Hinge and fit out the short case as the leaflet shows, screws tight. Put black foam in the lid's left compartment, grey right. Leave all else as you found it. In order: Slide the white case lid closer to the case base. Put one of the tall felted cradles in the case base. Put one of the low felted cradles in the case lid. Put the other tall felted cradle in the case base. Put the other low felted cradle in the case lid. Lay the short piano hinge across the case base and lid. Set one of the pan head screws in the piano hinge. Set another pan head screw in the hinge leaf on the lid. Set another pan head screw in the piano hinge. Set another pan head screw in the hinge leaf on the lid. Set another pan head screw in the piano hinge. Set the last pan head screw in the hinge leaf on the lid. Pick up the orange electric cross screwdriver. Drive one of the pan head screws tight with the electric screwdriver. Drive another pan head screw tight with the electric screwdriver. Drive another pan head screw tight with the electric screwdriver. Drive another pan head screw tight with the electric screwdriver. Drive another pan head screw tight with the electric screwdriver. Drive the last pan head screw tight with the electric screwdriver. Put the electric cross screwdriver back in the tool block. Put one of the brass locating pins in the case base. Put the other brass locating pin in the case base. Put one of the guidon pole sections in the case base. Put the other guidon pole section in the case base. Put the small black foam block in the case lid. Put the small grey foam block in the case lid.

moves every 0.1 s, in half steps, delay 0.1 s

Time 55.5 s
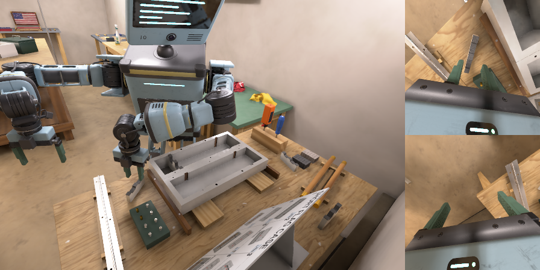C532 R370624385500600500598500519110e326569448 L446642387500600500597500476041e520569401

L502510501
hold
hold
hold
L495522503500502500495
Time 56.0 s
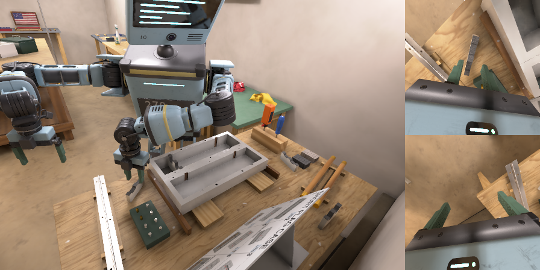C532 R371624385500600500598500519110e326569448 L446644387500600500597500475041e520570401

L490546505
L492556506500502500500
L495550503
L500538500
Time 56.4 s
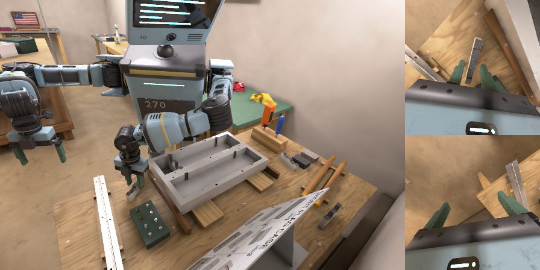C532 R370624385500600500598500519110e326569448 L444654388500600500597500474036e518576401

L500524500
L500510500
hold
hold
